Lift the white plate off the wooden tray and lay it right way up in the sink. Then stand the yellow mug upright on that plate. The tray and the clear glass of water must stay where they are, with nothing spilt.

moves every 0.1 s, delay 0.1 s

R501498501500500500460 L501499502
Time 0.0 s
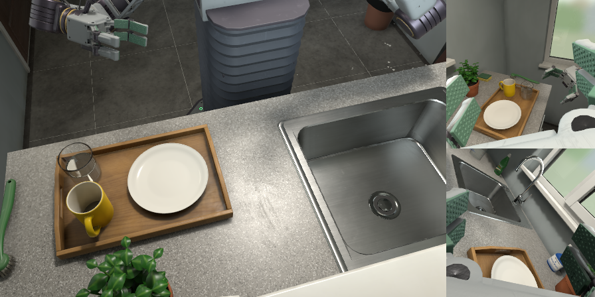C556 R450635413593507463469458415112e402690516 L524584428420507441442469575112e637655465

R500501500500500500460
R499504497500500500460
R499504496500500500460
R500501498500500500460
R501500501500500500462
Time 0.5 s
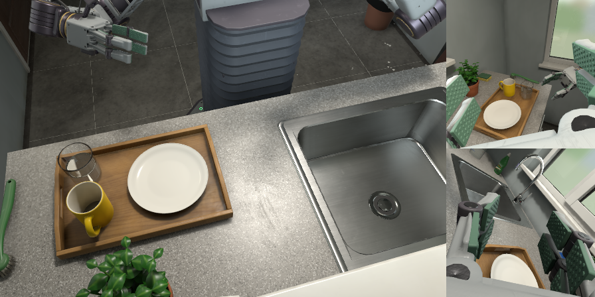C556 R450636411593507464469458414054e402690515 L524585428420508441442469575112e637655465

hold
hold
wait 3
R501498502
R501496503
hold
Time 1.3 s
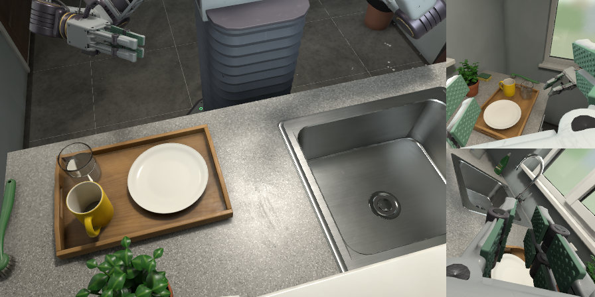C556 R450637411593507464469458414021e403690515 L524585428420508441442469575112e637655465

hold
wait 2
R502498501
R503497500499499501500
R505497499
R506497498498499501500
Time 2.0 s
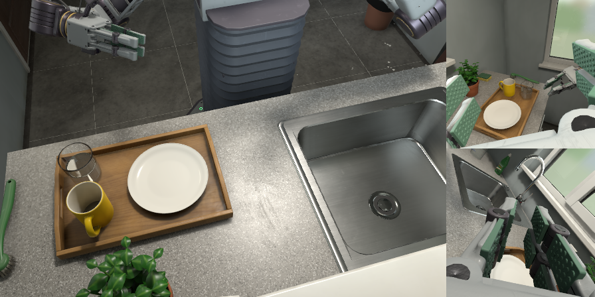C556 R450636411593507464470457414021e402690515 L524585428420508441442469575112e637655465

R507496497498498500500
R509495496497497501500
R511494496497497501500
R512494495497497501500
R513494494496496502500e495499482
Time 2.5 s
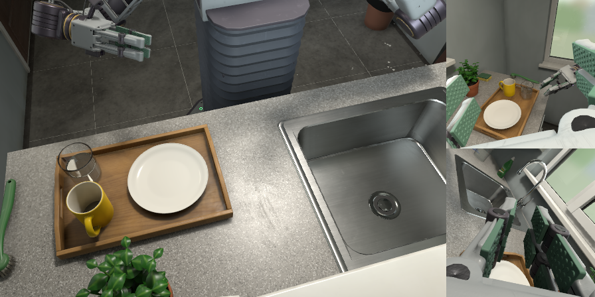C556 R455634409595507468475454415021e400689510 L524585428420508441442469575112e637655465

R514493494496496502500e494498479
R516493493496496502500e493497479
R518493493495495503500e492495478
R519492493494495503500e492493477
R520492493494495504500e492492476
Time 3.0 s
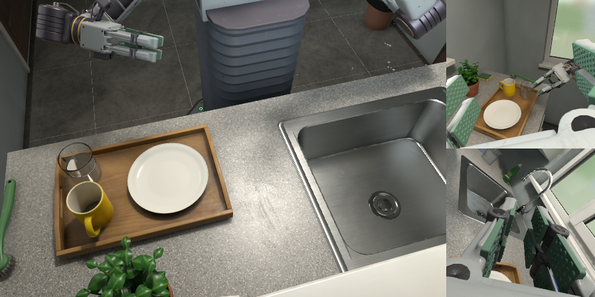C556 R463631405597509476484446417021e397688500 L524584428420508441442469575112e637655465

R520492493494495504500e492491475
R521492492494495504500e491489474
R521493492494495505500e491488474
R522494493494495506500e491486474
R522494493494495506500e491484474
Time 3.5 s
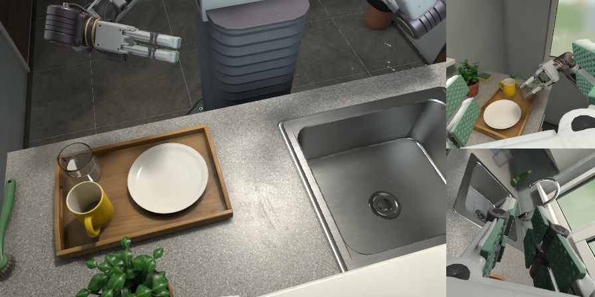C556 R473629401598513483495437422021e393683486 L524585428420508441442469575112e637655465

R522495493493496507500
R521495493493496507500
R520496493493496508500
R518498492493497508500
R516499491493498508500
